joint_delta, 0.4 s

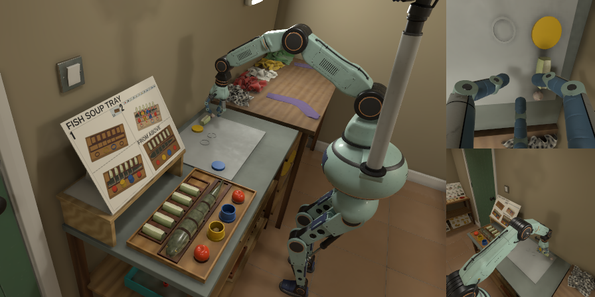R joints 4 52 69 0 47 28, 636 -47 105, 9 -2 -100, 85 -52 8, 38, tips 0 -27 147, 23 13 146, -24 14 147. Torso joints 291. Base. Camera 95 1321 885, 27 -78 -56, -91 -40 11

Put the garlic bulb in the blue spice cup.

R565634260513597424499t500500500i500500500m500500500 B500500500
